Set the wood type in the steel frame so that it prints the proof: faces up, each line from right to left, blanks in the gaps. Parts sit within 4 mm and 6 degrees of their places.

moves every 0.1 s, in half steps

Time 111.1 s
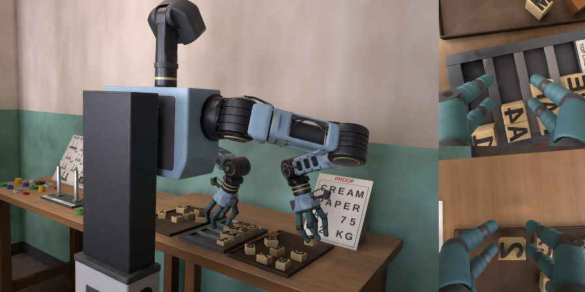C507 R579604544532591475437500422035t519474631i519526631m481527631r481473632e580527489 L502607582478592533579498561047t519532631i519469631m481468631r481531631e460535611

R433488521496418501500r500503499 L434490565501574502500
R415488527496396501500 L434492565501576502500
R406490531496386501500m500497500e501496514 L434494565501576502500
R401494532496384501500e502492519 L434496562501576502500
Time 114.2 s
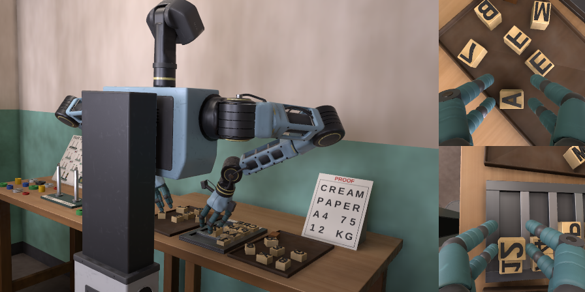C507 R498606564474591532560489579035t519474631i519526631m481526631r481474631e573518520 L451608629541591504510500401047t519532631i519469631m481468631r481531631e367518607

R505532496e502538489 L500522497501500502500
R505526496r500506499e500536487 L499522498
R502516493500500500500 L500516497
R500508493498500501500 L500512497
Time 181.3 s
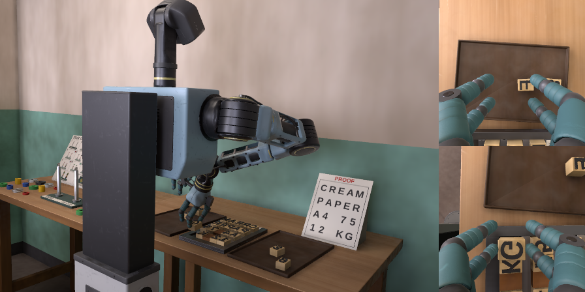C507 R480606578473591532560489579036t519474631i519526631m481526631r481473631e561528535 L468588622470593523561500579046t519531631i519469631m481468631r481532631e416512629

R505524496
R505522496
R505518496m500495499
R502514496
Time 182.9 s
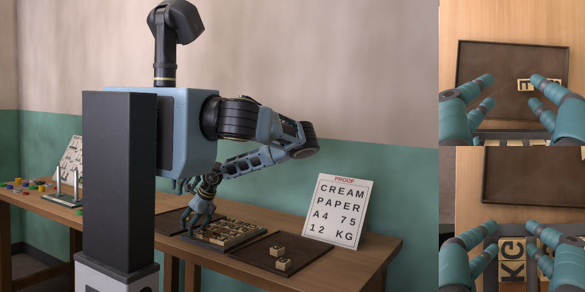C507 R481613578469591526561499579036t519474631i519526631m481527631r481474631e561529535 L468588622470593523561500579046t519531631i519469631m481468631r481532631e416512629

R499498496m500500499r500497500
Ri500505500m500501499r500496500
R498496497m500501499r500496500
R498494497m500502500
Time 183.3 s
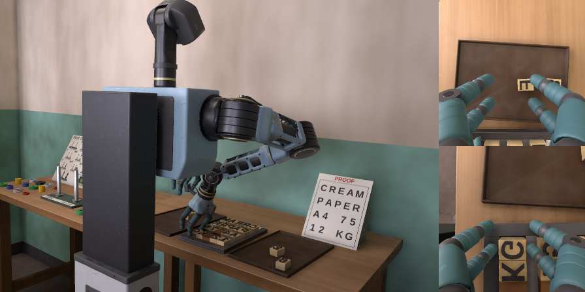C507 R481613578469591526561498579046t519469631i519531631m481528631r481471631e561529535 L468588622470593523561500579046t519531631i519469631m481468631r481532631e416512629

R499490498m500502500r500497500
R500478497m500503500
R503466498
R516454495
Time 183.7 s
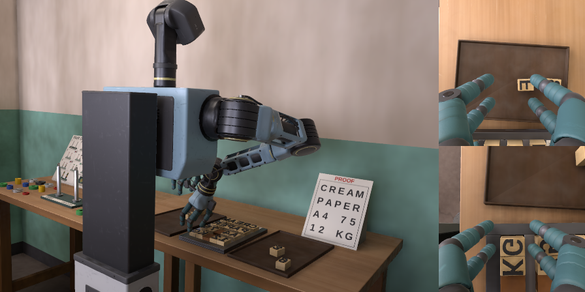C507 R481608577469591526561498579046t519469631i519531631m481531631r481469631e562527535 L468588622470593523561500579046t519531631i519469631m481468631r481532631e416512629

R534442489
R562420483
R586400478500500503500
R598390473
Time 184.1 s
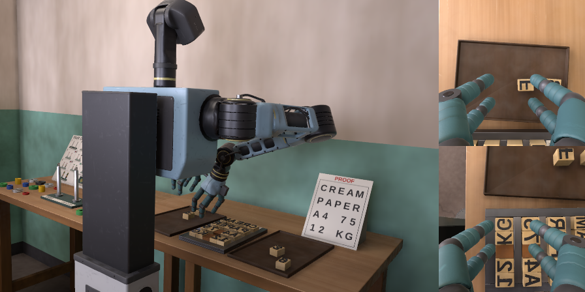C507 R493593575468591526561499579046t519469631i519531631m481531631r481468631e570517526 L468588622470593523561500579046t519531631i519469631m481468631r481532631e415512629

R602388473
R602390473
R602392473500498503500
R602396473
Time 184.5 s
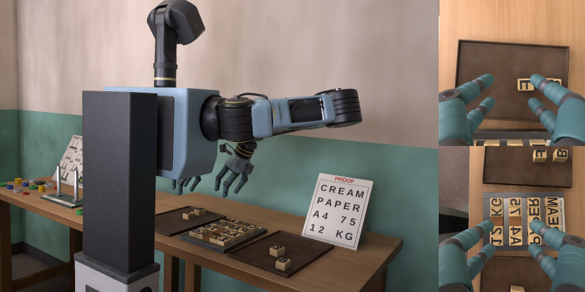C507 R512574570467590527561499579046t519469631i519531631m481532631r481468631e579505503 L468588622470593523561500579046t519531631i519469631m481468631r481532631e415512629

R602398473e510476377
R599402472
R593410474500500503500
R575430480
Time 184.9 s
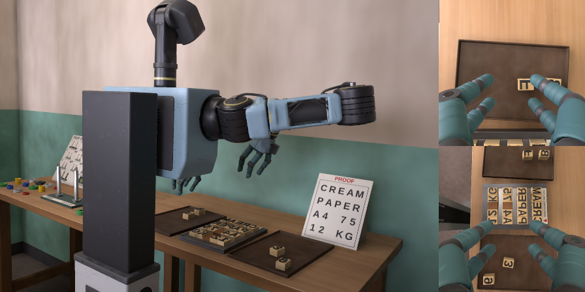C507 R530557566465590527561499580046t519469631i519531631m481532631r481468631e580502483 L468588622470593523561500579046t519531631i519469631m481468631r481532631e416512629

R555452486
R531476491
hold
R502496499
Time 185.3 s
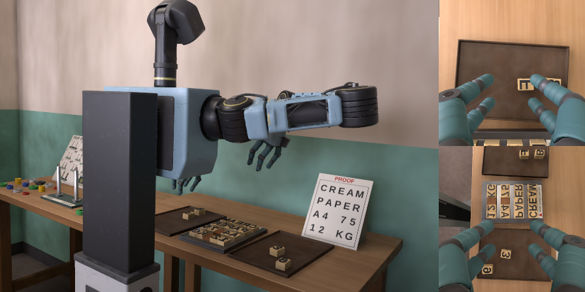C507 R535552564465590527560500580046t519469631i519531631m481532631r481468631e579503477 L469588622470593523561500579046t519531631i519469631m481468631r481532631e416512629

hold
hold
R499500498
hold
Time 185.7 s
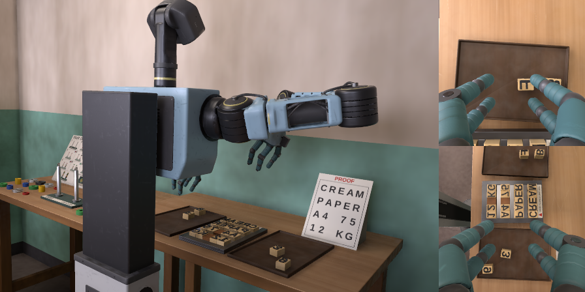C507 R535552564465590527561500580046t519469631i519531631m481532631r481468631e579503477 L469588622470593523561500579046t519531631i519469631m481468631r481532631e416512629

hold
hold
hold
hold
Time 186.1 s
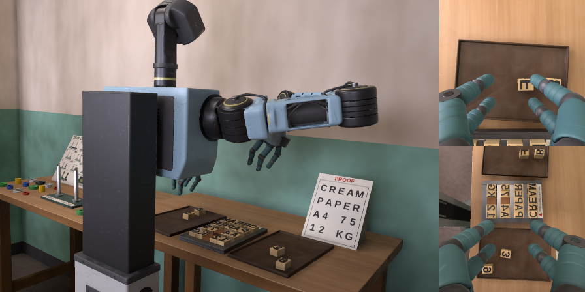C507 R535552564465590527561500580046t519469631i519531631m481532631r481468631e579503477 L469588622470593523561500579046t519531631i519469631m481468631r481532631e416512629

done
